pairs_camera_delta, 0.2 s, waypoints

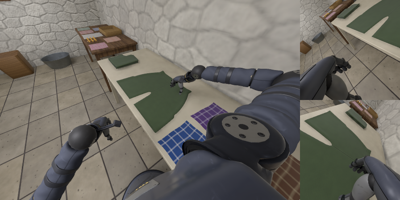R 191 -76 729, 0 67 74, -51 -64 58, 76, tips 15 4 125, 21 96 126, 4 93 125, -12 94 122, -28 95 107. L -212 161 525, 9 64 76, 36 69 -62, 77, tips 15 -2 124, 21 -94 126, 4 -94 125, -12 -95 121, -28 -96 106. Base. Head -35 48. Camera 1402, 0 -67 -74

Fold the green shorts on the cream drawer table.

R: position x=+35 y=-14 z=+21 rotation rx=+0.5 ry=+0.6 rz=+0.0 grip=-6 thumb thumb_x=+0 thumb_y=+0 thumb_z=-1 index index_x=+0 index_y=-1 index_z=-1 middle middle_x=+0 middle_y=-3 middle_z=+0 ring ring_x=+0 ring_y=-3 ring_z=+0 little little_x=+1 little_y=-3 little_z=+1 | L: position x=+38 y=-11 z=+17 rotation rx=+0.5 ry=+1.4 rz=+0.8 grip=-2 thumb thumb_x=+0 thumb_y=+1 thumb_z=+0 index index_x=+0 index_y=+2 index_z=+0 middle middle_x=+0 middle_y=+3 middle_z=+0 ring ring_x=+0 ring_y=+2 ring_z=+0 little little_x=+0 little_y=+1 little_z=+1 | head pan=+0.1 tilt=+0.0
